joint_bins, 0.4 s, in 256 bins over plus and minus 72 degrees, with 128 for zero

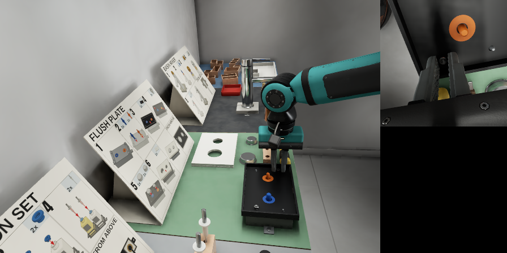R joints 46 2 108 0 70 65, 478 -430 67, 0 0 -100, 94 -35 0, 14. Camera 772 187 552, -8 -89 -45, -98 15 -10

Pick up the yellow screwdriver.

131 126 128 107 121 134 32
